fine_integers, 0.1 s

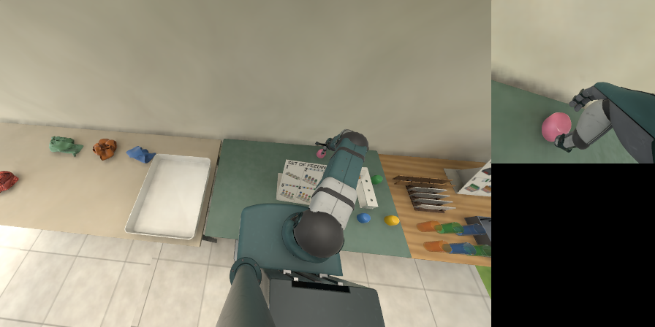R 667 -313 76, 0 0 -100, 88 -47 0, 62, tips 15 9 124, 23 85 125, 7 85 125. Base. Camera 4 178 1037, 46 4 -88, 9 -100 0
66703,-31271,7637,-26966,-16107,56,6171,1524,858,12445,2338,8516,12531,680,8541,12522,0,0,0

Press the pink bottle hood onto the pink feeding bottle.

66719,-31372,6026,-26970,-16111,34,6182,1547,880,12445,2335,8532,12531,682,8523,12519,27,0,1
